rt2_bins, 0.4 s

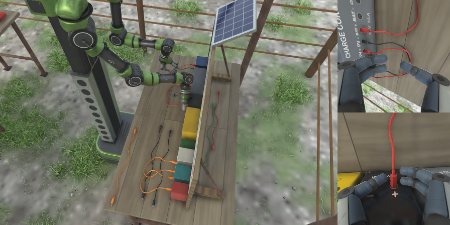R 542 -31 901, 3 10 -99, -9 99 9, 25, tips 0 -22 130, 12 20 131, -12 20 130. L 405 207 969, 42 0 -91, -91 -2 -42, 24, tips 0 21 130, 12 -20 131, -12 -20 131. Base. Camera 626 -995 2248, -11 55 -83, 98 21 0

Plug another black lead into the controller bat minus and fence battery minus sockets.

0 111 114 155 133 125 100 206 128 129 127 128 128 128 128 128 128 131 106 126 122 132 129 206 128 128 128 128 128 128 128 128 128 128 128 128
